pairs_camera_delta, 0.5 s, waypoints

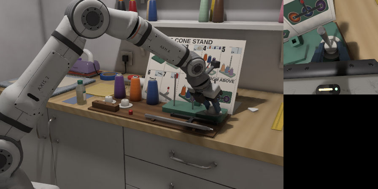R 265 49 1041, 46 66 59, 63 23 -74, 34. Camera 421, -1 -95 -31

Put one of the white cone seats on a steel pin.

position x=+0 y=+0 z=+0 rotation rx=-0.1 ry=+0.0 rz=+0.0 grip=+13
